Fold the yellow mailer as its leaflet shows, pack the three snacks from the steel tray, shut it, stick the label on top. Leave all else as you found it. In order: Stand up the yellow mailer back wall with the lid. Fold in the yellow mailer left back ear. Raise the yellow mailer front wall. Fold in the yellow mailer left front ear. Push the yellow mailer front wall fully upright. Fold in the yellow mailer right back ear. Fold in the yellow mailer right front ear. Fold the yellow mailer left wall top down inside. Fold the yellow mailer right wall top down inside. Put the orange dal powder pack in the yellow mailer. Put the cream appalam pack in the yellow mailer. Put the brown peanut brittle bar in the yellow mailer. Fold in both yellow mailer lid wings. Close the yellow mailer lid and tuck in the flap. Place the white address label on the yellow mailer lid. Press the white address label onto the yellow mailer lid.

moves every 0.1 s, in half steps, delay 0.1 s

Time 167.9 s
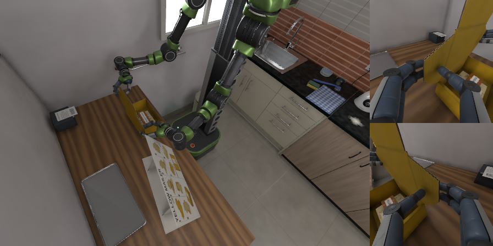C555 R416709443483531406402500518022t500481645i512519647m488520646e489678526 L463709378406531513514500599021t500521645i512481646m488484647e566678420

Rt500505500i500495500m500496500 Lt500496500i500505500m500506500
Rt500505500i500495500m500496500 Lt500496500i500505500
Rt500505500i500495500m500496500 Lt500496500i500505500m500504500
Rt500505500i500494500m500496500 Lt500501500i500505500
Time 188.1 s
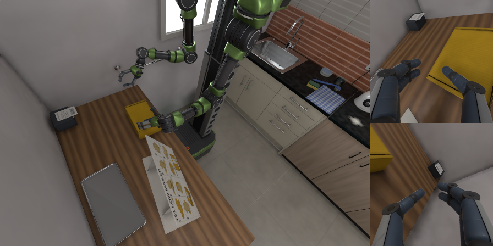C555 R413707469430534437444419517026t500478645i512521646m488521647e525683532 L457712390419556519546539580042t500530646i512471647m488471647e558683424

hold
hold
hold
hold
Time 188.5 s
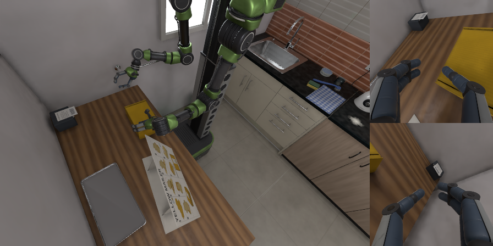C555 R409707466430534438445419518026t500478645i512521646m488521647e522683529 L453711388419556519546539580042t500530646i512471647m488471647e554683422

hold
hold
hold
hold
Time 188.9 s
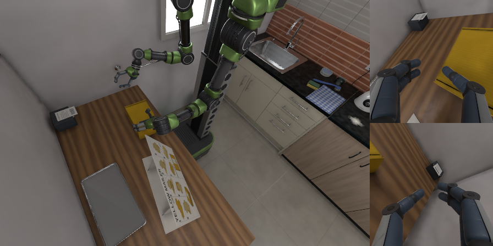C555 R409707466430534438445419518026t500478645i512521646m488521647e521683529 L453712388419556519546539580042t500530646i512471647m488471647e553683421

hold
hold
hold
hold
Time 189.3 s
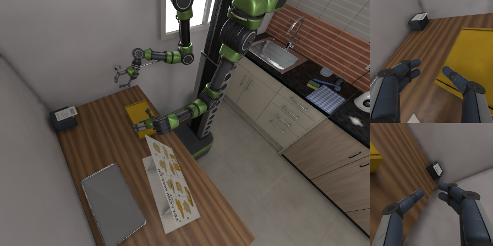C555 R409707467430534437445419518026t500478645i512521646m488521647e521683529 L453711388419556519546539580042t500530646i512471647m488471647e554683421

R458510469513498510500 L500500500
R417520443526494520500
R384526418535492528500
R375528413536492530500
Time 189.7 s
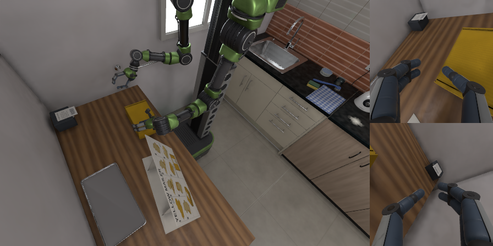C555 R403708463429535439448415512026t500478645i512521646m488521647e515684528 L453711388419556519546539580042t500530646i512471647m488471647e553683421

R375528410536492530500
R377530411536492530500
R382540415533494525500
R386554417525496519500
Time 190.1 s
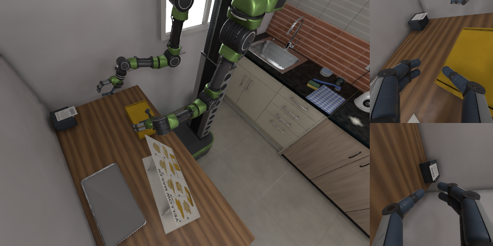C555 R381714447426534442464407491026t500478645i512521646m488521647e493684518 L453712388419556519546539580042t500530646i512471647m488471647e553683421

R392572422
R402578427507498505500
R433560454
R467530478
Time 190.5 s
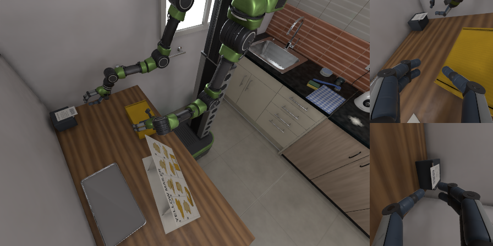C555 R362725433424534445473406480026t500478645i512521646m488521647e473678506 L453712388419556519546539580042t500530646i512471647m488471647e554683421

hold
hold
hold
R487504490
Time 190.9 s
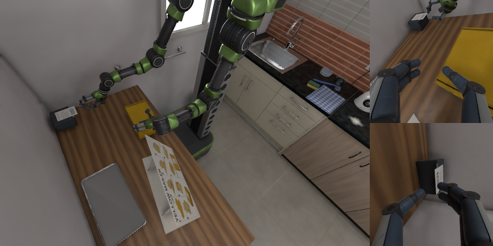C555 R358729430424534444473406480026t500478645i512521646m488521647e468676502 L453712388419556519546539580042t500530646i512471647m488471647e554683421

R470510478
R457512468
R454510468
R454504468
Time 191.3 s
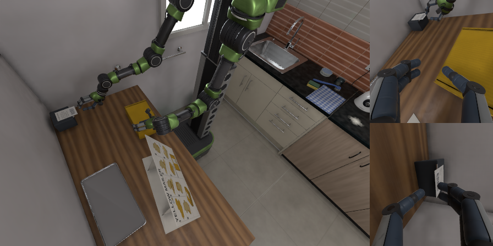C555 R354730427424534444473406480026t500478645i512521646m488521647e463672499 L453712388419556519546539580042t500530646i512471647m488471647e554683421

R458500469
R473498478
hold
hold
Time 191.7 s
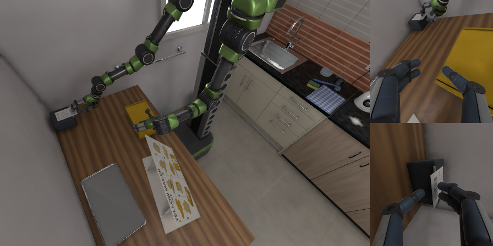C555 R346731422424534444473406480026t500478645i512521646m488521647e452664492 L453712388419556519546539580042t500530646i512471647m488471647e554683421

hold
R501496502
hold
hold
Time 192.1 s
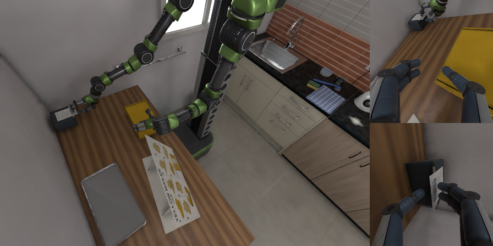C555 R346731421424534445473406480026t500478645i512521646m488521647e452663491 L453712388419556519546539580042t500530646i512471647m488471647e554683421

Rt500504500i500496500m500495500
Rt500505500
Ri500495500m500495500
Rt500505500i500495500m500495500
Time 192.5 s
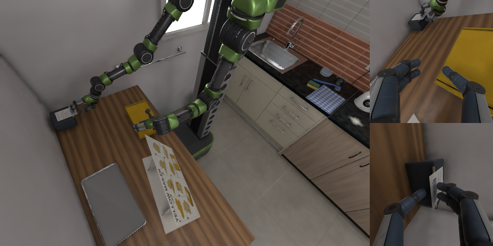C555 R346731421424534445473406480019t500481645i512518646m488517647e451663491 L453712388419556519546539580042t500530646i512471647m488471647e554683421

Rt500505500i500495500m500495500
Rt500505500i500495500m500495500
Rt500505500i500495500m500494500
Rt500505500i500495500m500494500
